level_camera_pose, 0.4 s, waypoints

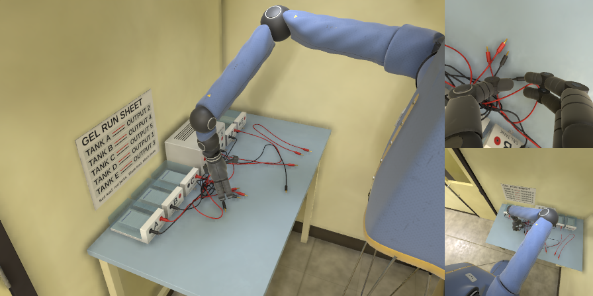R -8 935 1093, 21 97 10, 16 6 -99, 17, tips 0 -21 159, 15 19 160, -15 19 160. Base. Camera 1016, -1 55 83, 100 2 0
R498734523521597510516506401017t500500500i500500500m500500500 B500500500

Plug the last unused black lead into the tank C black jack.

R497735525508599513568504427018t500500499
